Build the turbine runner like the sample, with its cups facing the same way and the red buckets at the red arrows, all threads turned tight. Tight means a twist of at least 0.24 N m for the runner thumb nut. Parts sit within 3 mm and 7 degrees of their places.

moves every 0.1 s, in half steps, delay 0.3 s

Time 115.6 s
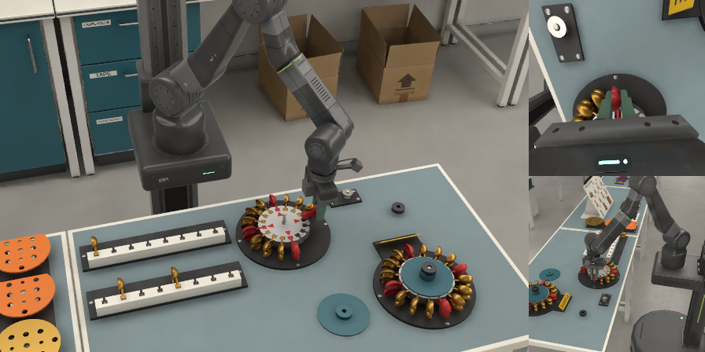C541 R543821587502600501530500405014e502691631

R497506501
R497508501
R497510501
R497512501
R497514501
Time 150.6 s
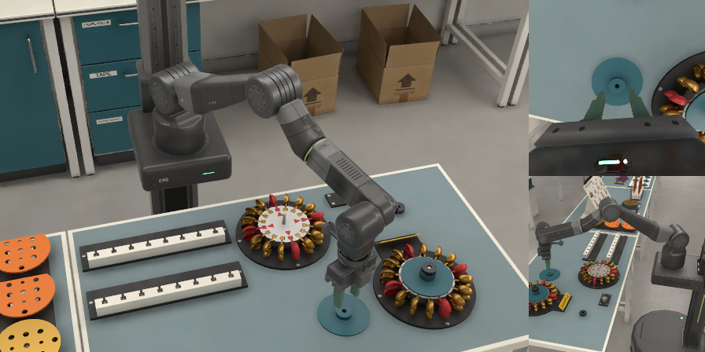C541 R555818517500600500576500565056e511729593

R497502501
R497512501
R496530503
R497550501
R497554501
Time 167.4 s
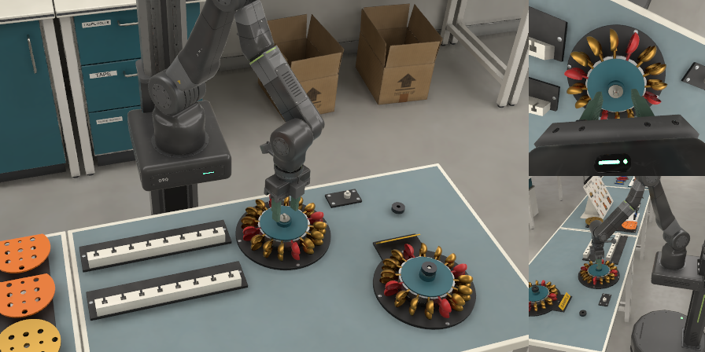C541 R523812581500600499568500573052e488684632

R595500534500394500500
R596500535500392500500
R596498535500392500500
R597498533501392498500
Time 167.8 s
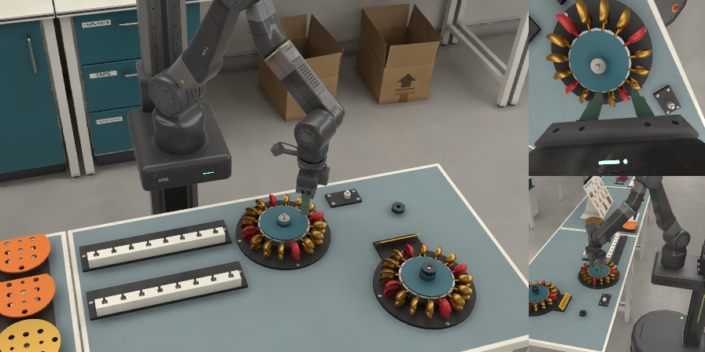C541 R541810587500600500504500600052e495686635

R597498533501392498500
R596498535500394500500
R596498535500394500500
R597500533501392498500
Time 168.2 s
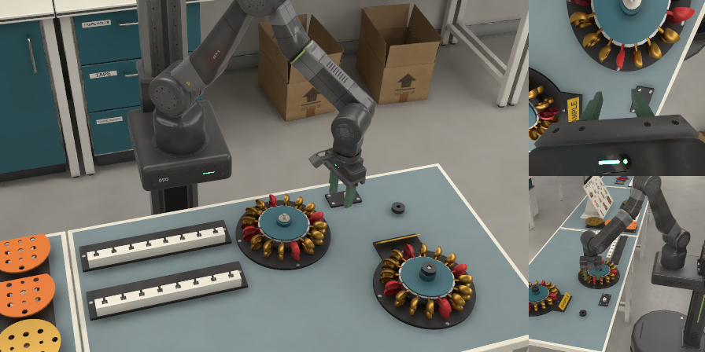C541 R562810594500600500431500573052e506692638

R597500533501392498500
R591500532501394498500
R583500530500396500500
R564510524500414500500
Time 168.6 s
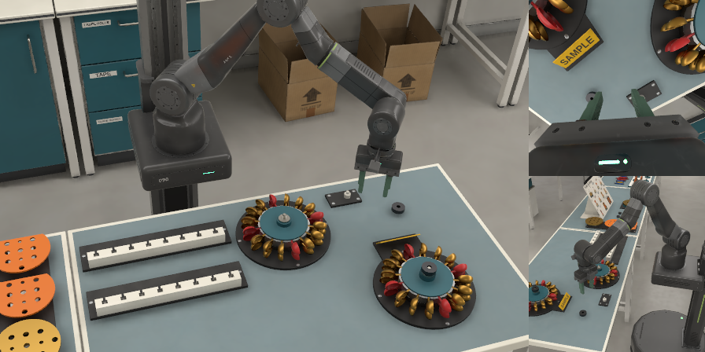C541 R583810601500600500400500502052e518700641

R538528514501444498500
R514536507501470498500
R504530502
R499518502
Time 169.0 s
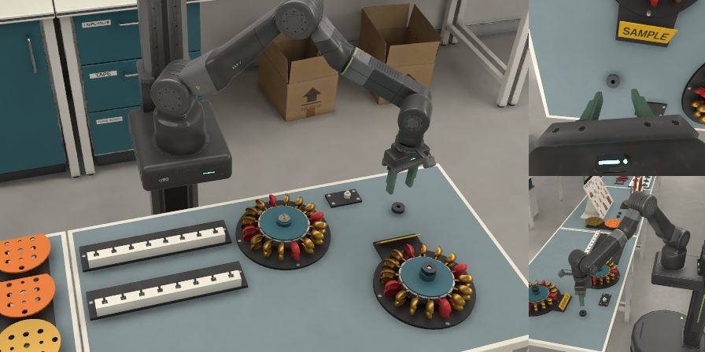C541 R598813606499600500417499444052e527708643

hold
hold
hold
hold
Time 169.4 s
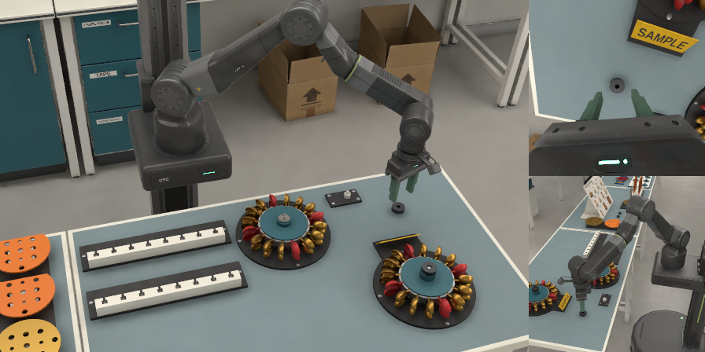C541 R598818606500600500420500440052e528711643

hold
R497508501
R497520501
R498542499
R498556499
R497548501
R497528501
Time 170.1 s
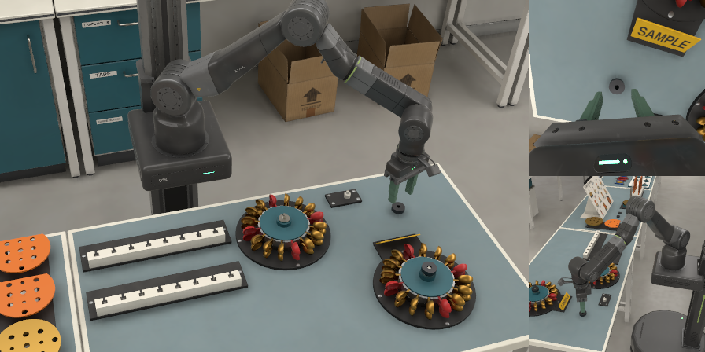C541 R598821606500600500420500440052e530713642

R497512501
hold
hold
hold
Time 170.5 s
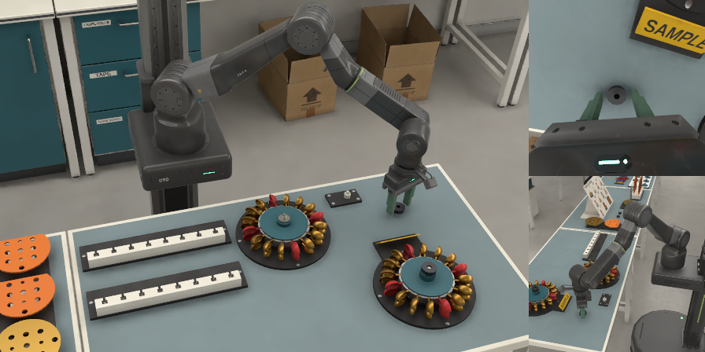C541 R598830606500600500420500440052e533717641

R497498501498500499460
R497498501498500499460
R499496502500500500460
R499496502500500500460
R497498501500500500490
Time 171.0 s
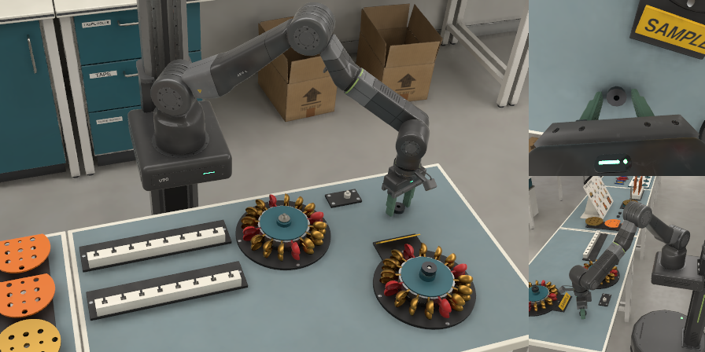C541 R598831606500600500420500440052e533716642

R497498501500500500490
R497498501500500500490
hold
hold
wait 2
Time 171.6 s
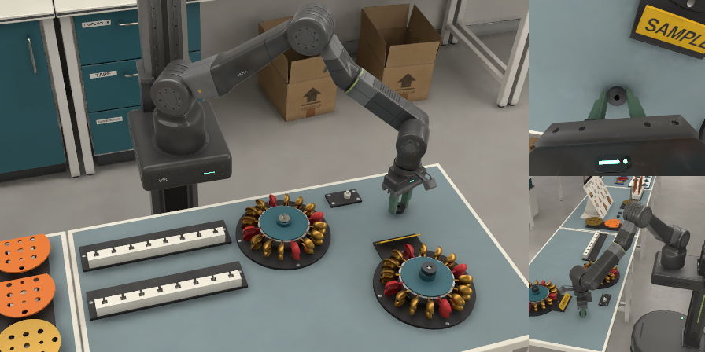C541 R598831606500600500420500440034e533716642

hold
R497484501
R497466501
R496438500
R488416497
R459408487
R430418480
R404446470
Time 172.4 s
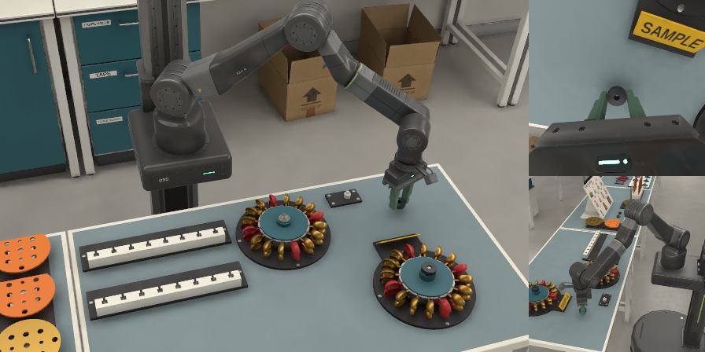C541 R598822606500600500420500440034e528710642

R388476465
R383492462
R383496462
R383498462500500500500
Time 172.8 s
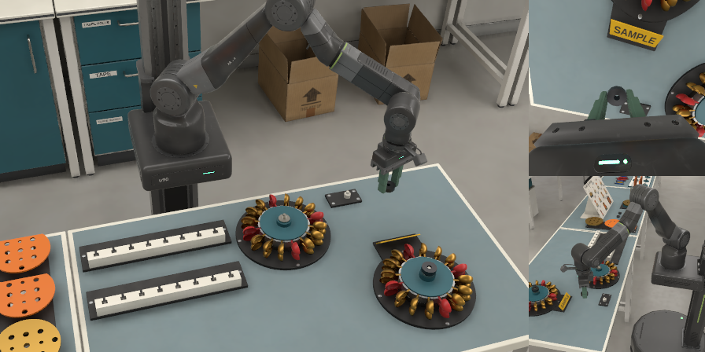C541 R582808600500600500420500440034e514697641

R383498462
R383498462
R382498464
R382498464
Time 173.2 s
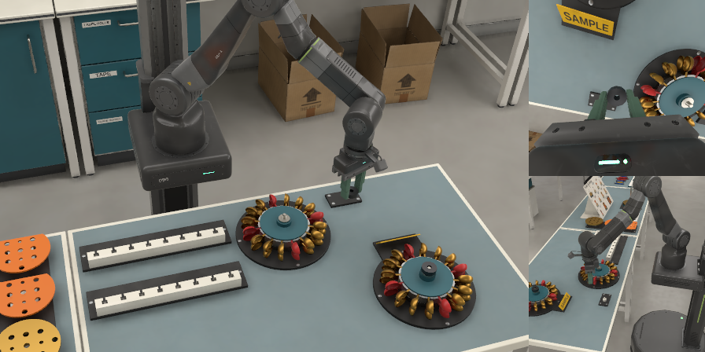C541 R557807592500600500420500440034e500688638

R388498465
R410502471
R436508481
R467514491
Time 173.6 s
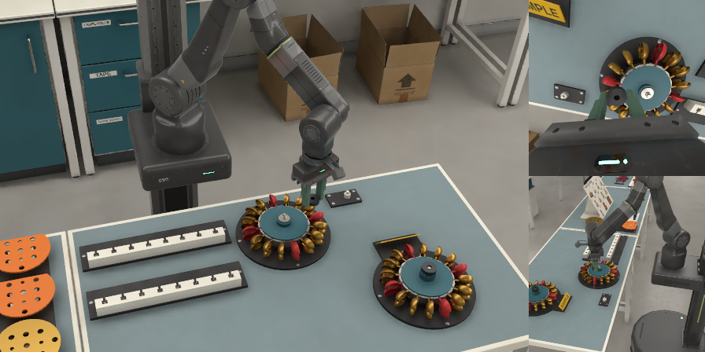C541 R532807584500600500420500440034e488683635

R490516498
R497510501
R499502502
hold
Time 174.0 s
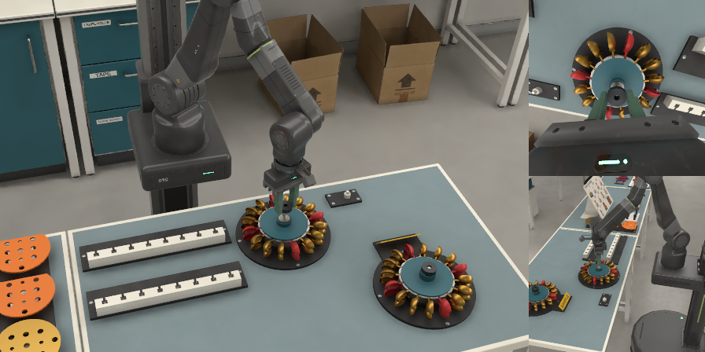C541 R521810581500600500420500440034e486683632

hold
hold
R499502502
R497506501
R497508501
